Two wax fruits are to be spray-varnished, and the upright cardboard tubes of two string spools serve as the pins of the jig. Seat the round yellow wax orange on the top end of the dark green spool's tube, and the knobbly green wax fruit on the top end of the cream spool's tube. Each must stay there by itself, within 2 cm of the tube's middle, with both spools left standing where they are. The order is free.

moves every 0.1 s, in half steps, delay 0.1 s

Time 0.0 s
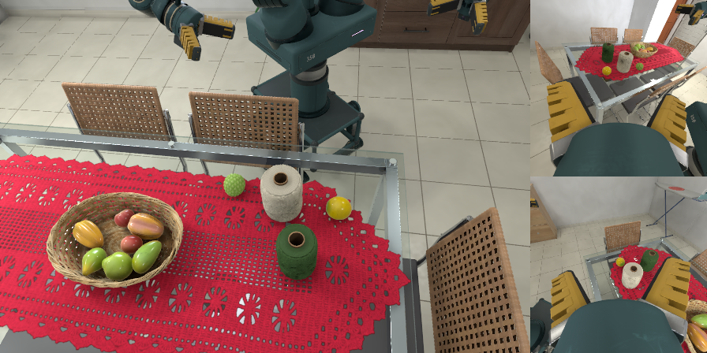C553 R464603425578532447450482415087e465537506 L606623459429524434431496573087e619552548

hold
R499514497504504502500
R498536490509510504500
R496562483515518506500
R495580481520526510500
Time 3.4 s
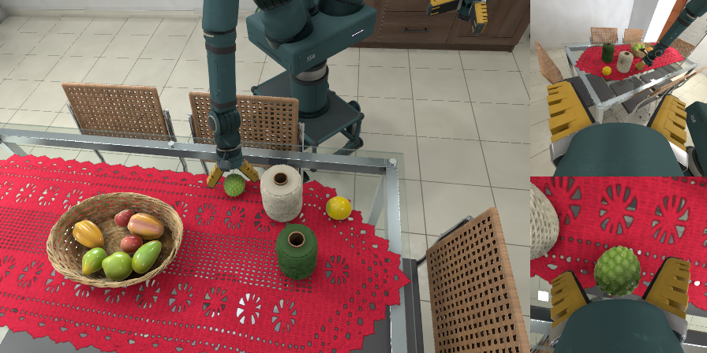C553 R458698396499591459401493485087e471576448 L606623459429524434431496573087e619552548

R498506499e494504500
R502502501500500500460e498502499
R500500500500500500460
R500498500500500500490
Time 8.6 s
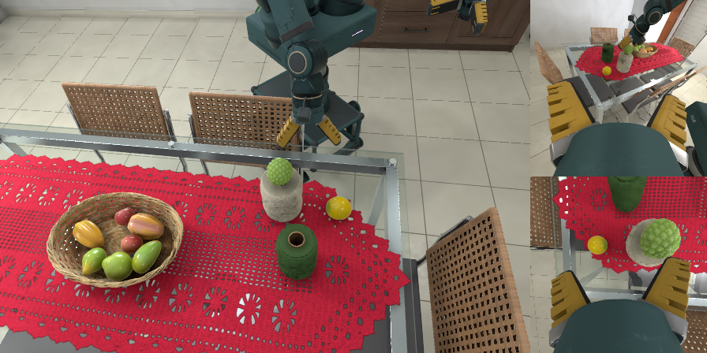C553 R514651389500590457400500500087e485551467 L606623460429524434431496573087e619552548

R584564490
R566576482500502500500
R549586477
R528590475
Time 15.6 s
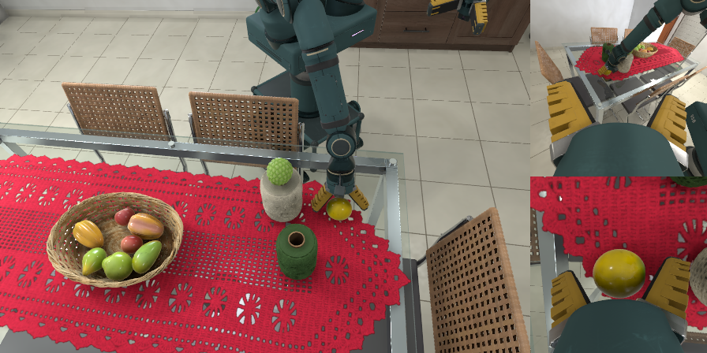C553 R531699372500590456400500502087e510588441 L606623459429524434431496573087e619552548

R500500500500500500500
R500500500500500500460
R502500501500500500460
R500500500500500500490
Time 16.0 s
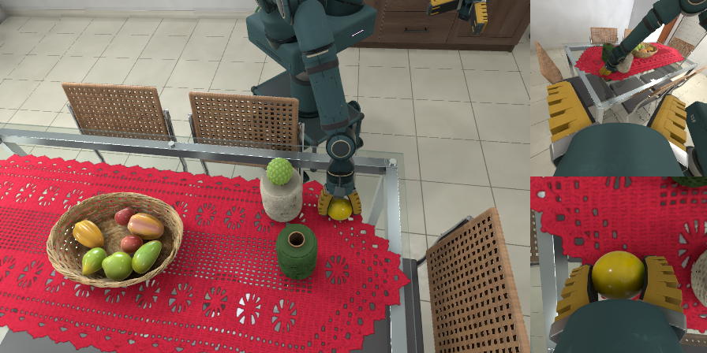C553 R531700371500590456400500502061e511589441 L606623459429524434431496573087e619552548

R500500500500500500490
R500500500500500500490
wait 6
R498480499
R495456496499500502500
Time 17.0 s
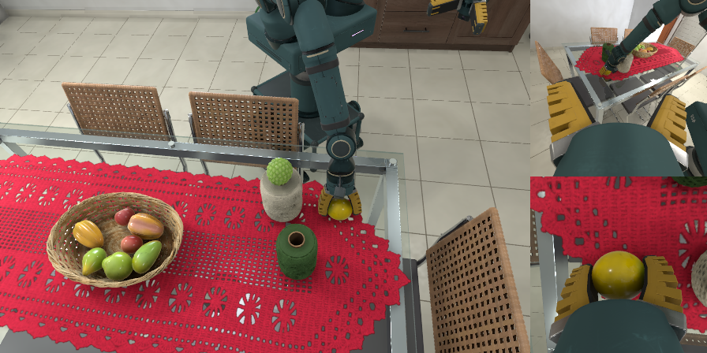C553 R531700372500590456400500502061e511589441 L606623459429524434431496573087e619552548

R488432482497498501500
R483420469
R477410458498498499500
R474408459498496499500
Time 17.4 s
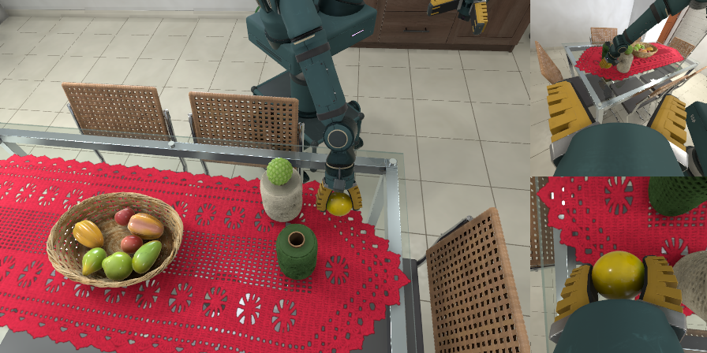C553 R529685367499589454400500501061e503583442 L606623459429524434431496573087e619552548

R468408463
R463410465498498499500
R456414464496498500500
R448424463496496500500
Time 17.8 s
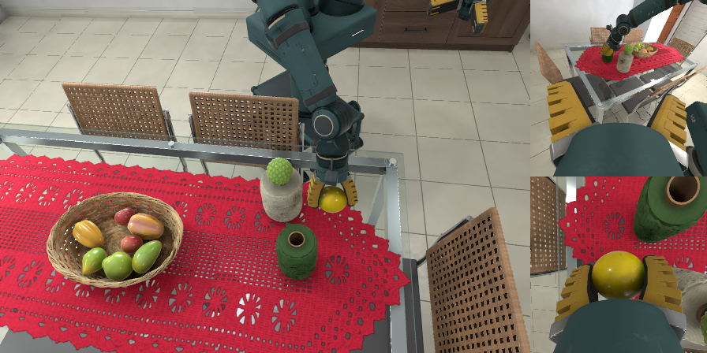C553 R522667359501588453400500499061e491577445 L606623459429524434431496573087e619552548

R438444461
R431466458498498499500
R444486463
R461494473498498499500
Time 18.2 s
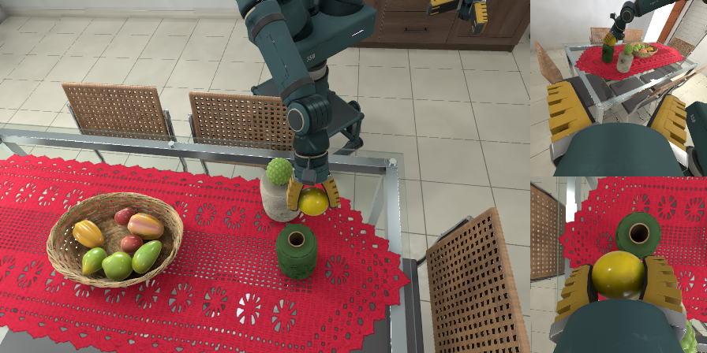C553 R509657351502587452400500497061e482576446 L606623459429524434431496573087e619552548

R484498487
hold
hold
hold
R500498500
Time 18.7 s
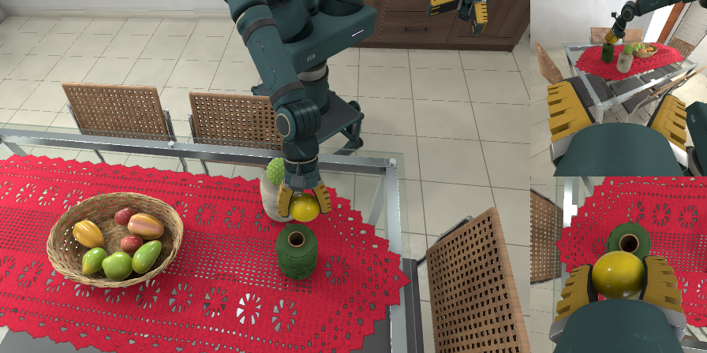C553 R506656349502587451400500496061e479579445 L606623459429524434431496573087e619552548

R497500497
R491500481
R485504463
R480510448
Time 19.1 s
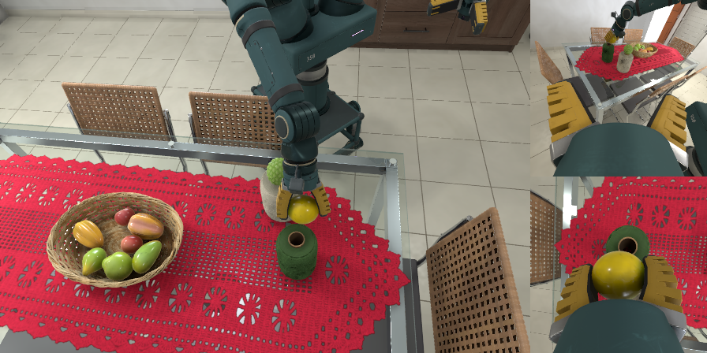C553 R504656346502587451400500496061e479580444 L606623460429524434431496573087e619552548

R479518448
R485522463499500502500
R493522482
R499520493
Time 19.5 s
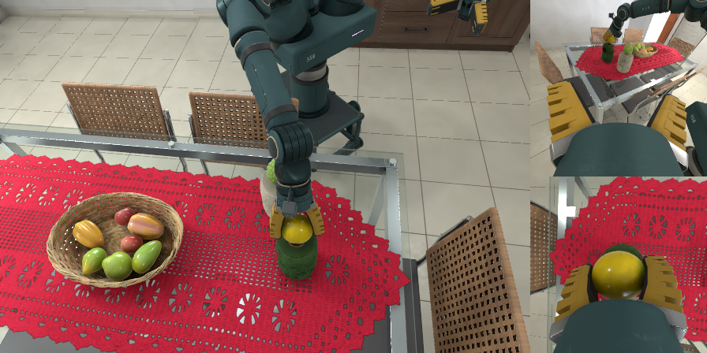C553 R501660337502587452400500496061e480591439 L606623459429524434431496573087e619552548

R499516497500500500525
R500512500
hold
hold
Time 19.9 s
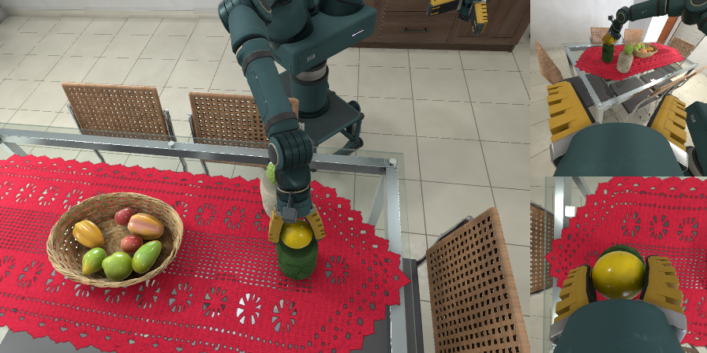C553 R501663337502587452400500496075e480594438 L606623459429524434431496573087e619552548

hold
R500502500
hold
hold
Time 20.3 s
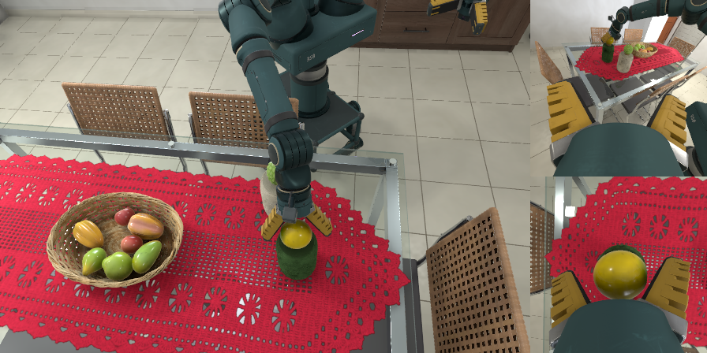C553 R501663337502587451400500496087e480594438 L606623459429524434431496573087e619552548

hold
R500482511
R500462522
R497438533e490432528
R498426540
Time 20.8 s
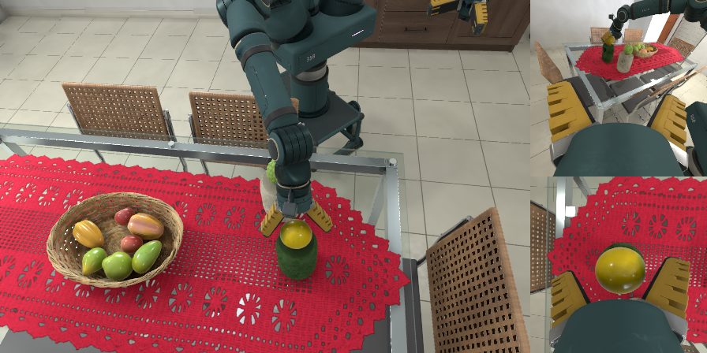C553 R501660339502587451400500496087e479590440 L606623459429524434431496573087e619552548

R499420543
R500428541
R498442532
R498462521
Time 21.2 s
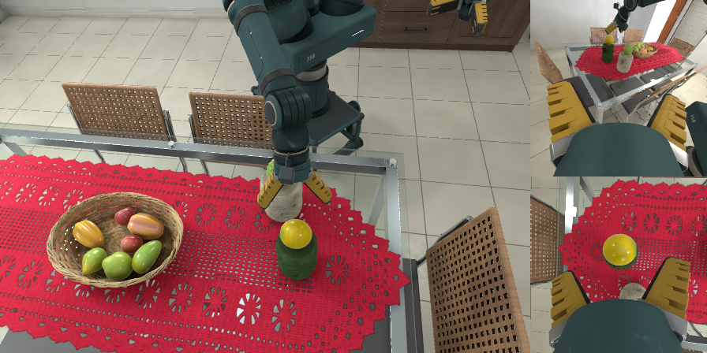C553 R501644347502587451400500496087e476575448 L606623459429524434431496573087e619552548

R500482511
hold
R502500501
hold
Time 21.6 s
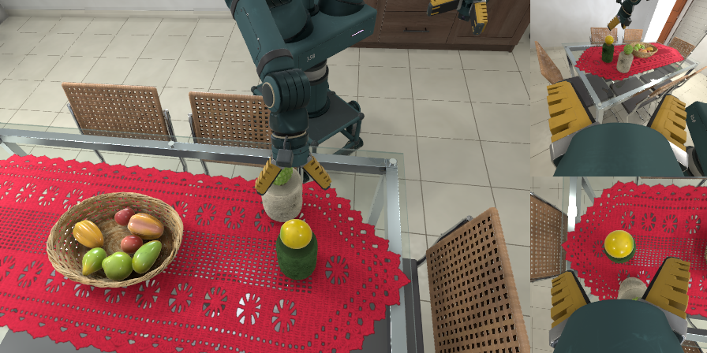C553 R500639350502587451400500496087e475571451 L606623459429524434431496573087e619552548

hold
hold
hold
hold
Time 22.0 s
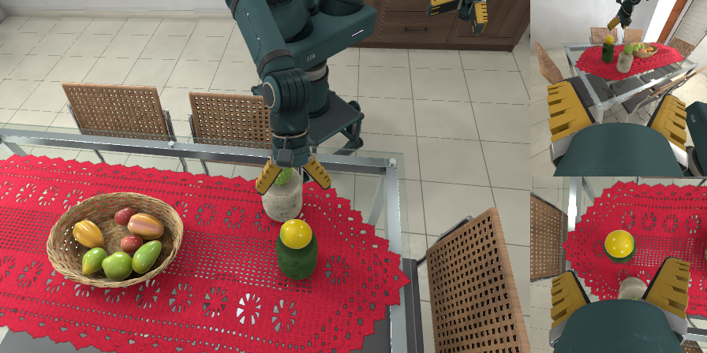C553 R500639350502587451400500496087e475571451 L606623459429524434431496573087e619552548

hold
hold
